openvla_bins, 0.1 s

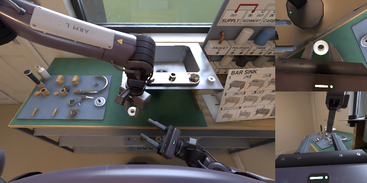R 37 147 467, -86 -49 13, 48 -71 53, 57. L -24 83 499, -12 72 68, -80 -48 36, 41. Base. Head 0 53. Camera 646, 0 -60 -80

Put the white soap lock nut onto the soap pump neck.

128 128 128 128 128 128 131 128 128 128 128 128 128 71 126 110 128 128 128
